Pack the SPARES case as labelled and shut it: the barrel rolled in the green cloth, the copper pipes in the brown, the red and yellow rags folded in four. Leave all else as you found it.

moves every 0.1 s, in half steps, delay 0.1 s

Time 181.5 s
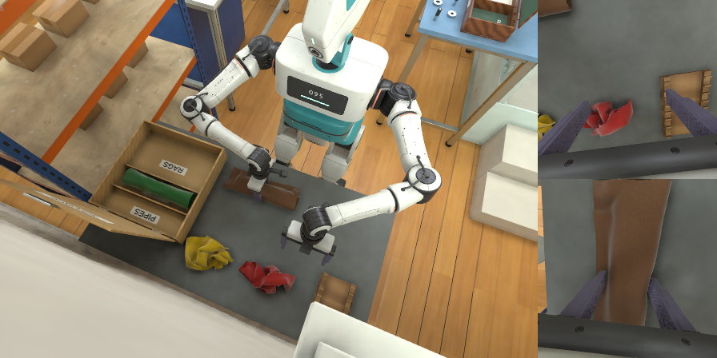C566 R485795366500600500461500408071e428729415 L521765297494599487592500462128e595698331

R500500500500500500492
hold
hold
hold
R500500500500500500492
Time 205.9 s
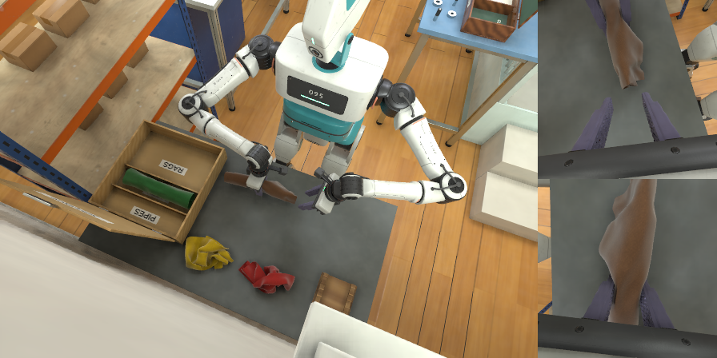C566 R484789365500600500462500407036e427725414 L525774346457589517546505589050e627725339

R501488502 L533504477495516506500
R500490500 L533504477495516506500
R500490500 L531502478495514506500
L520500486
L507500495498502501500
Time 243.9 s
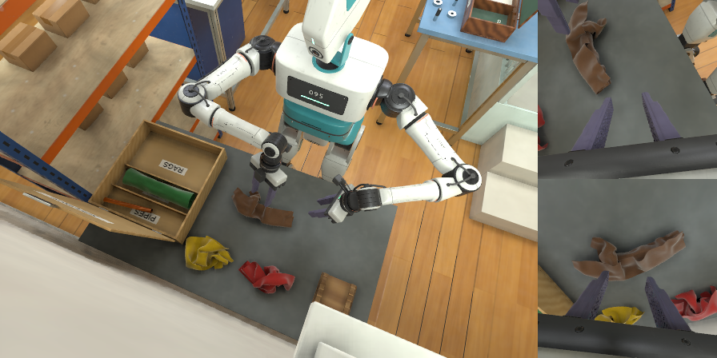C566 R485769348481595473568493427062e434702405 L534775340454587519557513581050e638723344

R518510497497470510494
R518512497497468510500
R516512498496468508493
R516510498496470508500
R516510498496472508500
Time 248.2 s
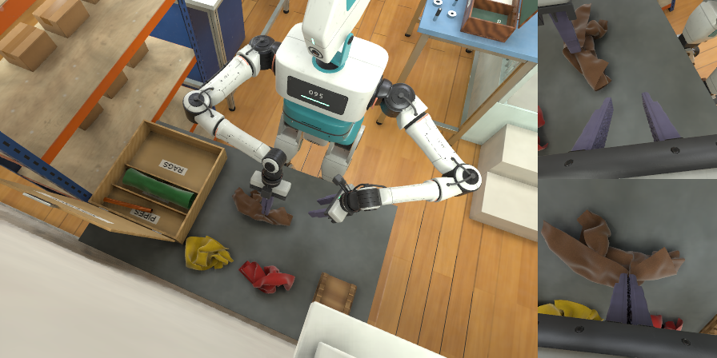C566 R488781338488595470593500462003e437707402 L534775340454587518557513581050e638723344

R487482468517500493500
R485488464515500494500
R487494465514500495500
R492498479508500497500
hold
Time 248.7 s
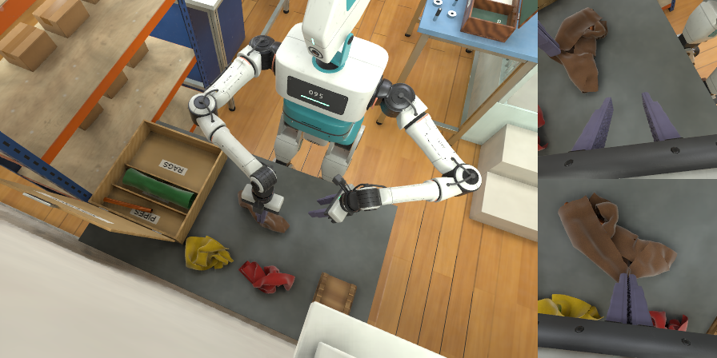C566 R485776329494599486593500462003e442706398 L534775340454587518557513581050e638723344

hold
hold
hold
R502490499502500499500 L503498500492510499500
R503478500504502499500 L503494500484522499500
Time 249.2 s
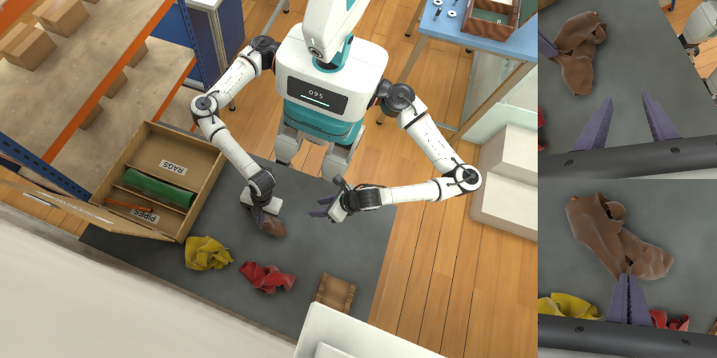C566 R484777328494599487593500462003e443706397 L534775340454587519557513581050e638723344

R502474503506502498500 L503492500482526498500
R501476504 L503494500480526497500
R501478504503500498500 L503494500480526497500
R501478504506500498500 L503494500480524497500
R502476503 L503494500482524498500
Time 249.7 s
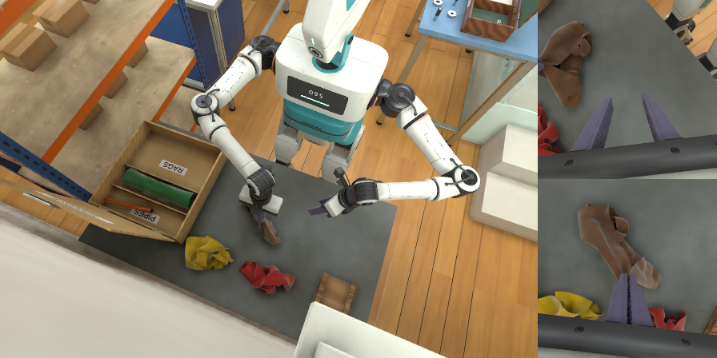C566 R485771329496599491592500462003e444703397 L535773340460590513574524563050e636722343

R503476505504500499500 L503494500483526497500
R503476505503500498500 L503492500482526496500
R502476503503500498500 L501492502480524497500
R501478504504500499500 L501494502482524498500
R502482503504500499500 L502494499482526498500
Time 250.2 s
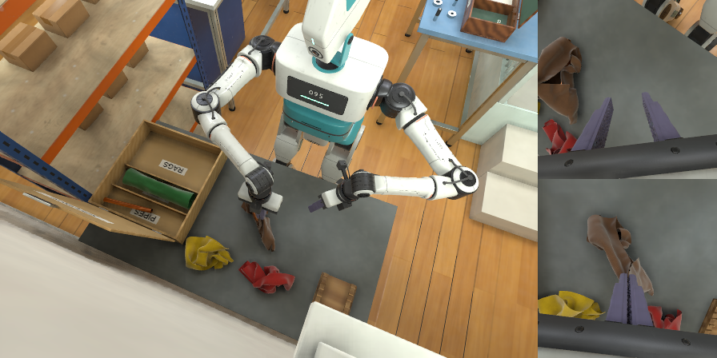C566 R485764330498600495592500462003e445701396 L535771340464593506587531538050e633720341

R501490502 L503492500480526497500
L503492500480524497500
L500492500482524498500
L502492499482526498500
L503492500482526496500
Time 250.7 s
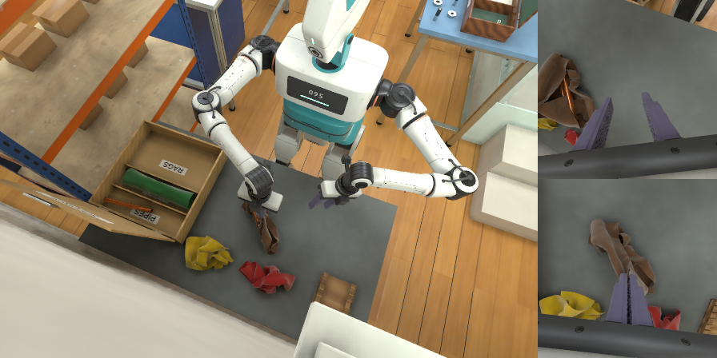C566 R486762331498600497592500462003e446700396 L536769340466594497594534510050e632719340

L502492499480524497500
L500492500482524498500
L502494499482524498500
L502492499480526497500
L502492499480526497500
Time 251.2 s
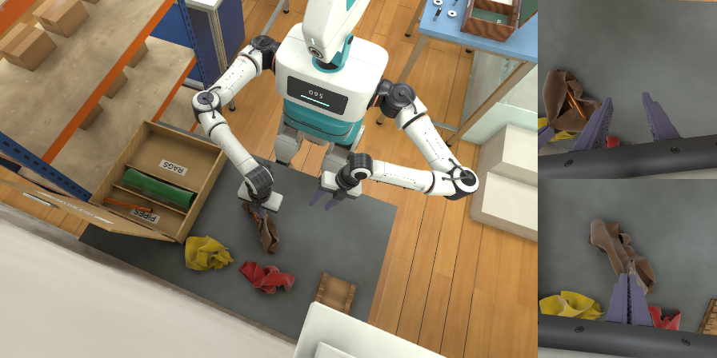C566 R486762331498600497592500462003e446700396 L536767340467594488593531482050e632718340

L501492502483524497500
L500492500483524497500
L500490500480526497500
L500492500482524498500
L500496500490514500500
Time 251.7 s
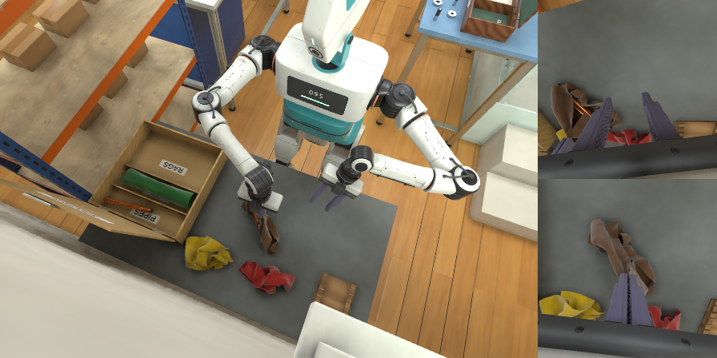C566 R486762331498600497592500462003e446700396 L536765340465592480586522454050e632717340

L500498500497504500500
hold
hold
R485504493497510500500 L495500503499504498540
R471510484497522500500 L491500504498508497500
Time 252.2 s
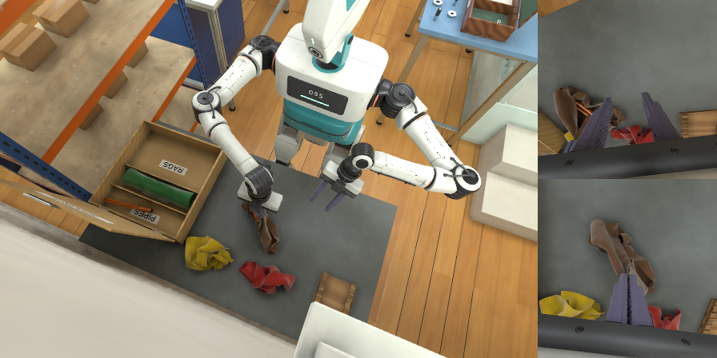C566 R486762331498600497592500462003e446700396 L536764340465591478583520448050e633716340

R463514479496528498500 L491500504499510496500
R466514480496526501500 L492502503499510496500
R471516484494522502500 L491500504498510497500
R475518486496520501500 L491500504498510497500
R476518487497520500500 L492500506498510497500
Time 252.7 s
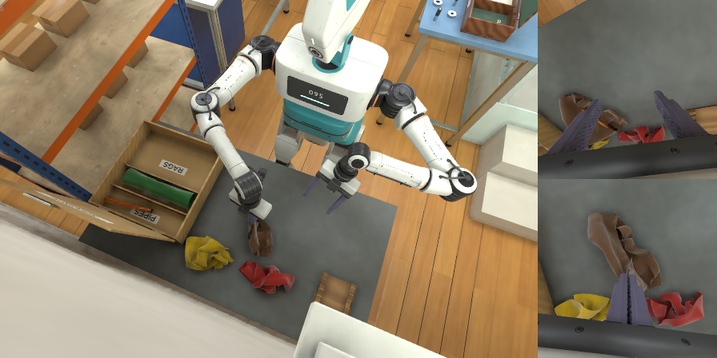C566 R477766326497600493582498442003e444702397 L534764341466592479579516441090e629716338

R475518486497518500500 L491500504498510497500
R475518486497518500500 L491500504498510497500
R476518487497518500500 L491500504499510496500
R479522488499518498500 L491500504499510496500
R482524488499516498500 L491502504498510497500
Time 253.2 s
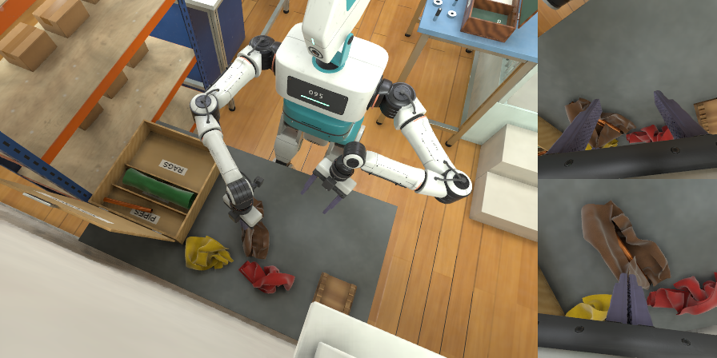C566 R471771322497600492570496429003e443704397 L531764342467592481573512433090e625716336

R483526490500514500500 L491502504498510497500
R483528490500514500500 L492500506498510497500
R482528488499516498500 L492498506498510497500
R482526488497516500500 L491500504499510496500e481490494
R487526492499512498500 L491500504499510496500
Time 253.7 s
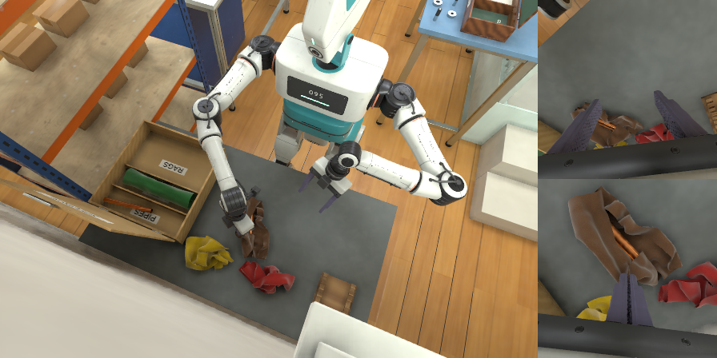C566 R466778319497600492559495419003e444708396 L529764344468593482567508426090e621716335

R491526494499510498500 L491500504498510497500
R492526496500510500500 L491500504498510497500
R492526496500508500500 L491500504498510497500
R491526494500508500500 L491500504498510497500
R491524494500510500500 L491500504499510496500
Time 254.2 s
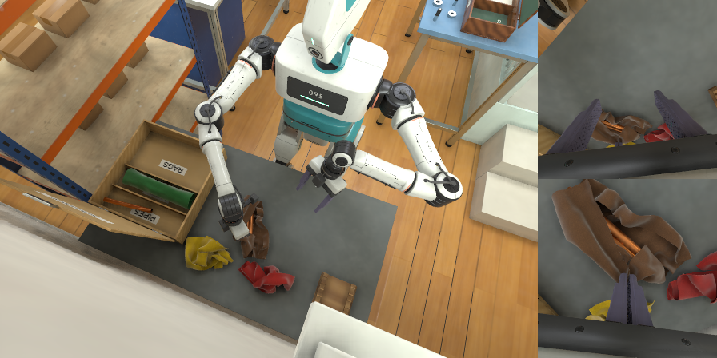C566 R463786318497600492551495414003e446712395 L526764345470594483560505420090e617715333

R495516496
hold
hold
hold
R500500500500500500522
hold
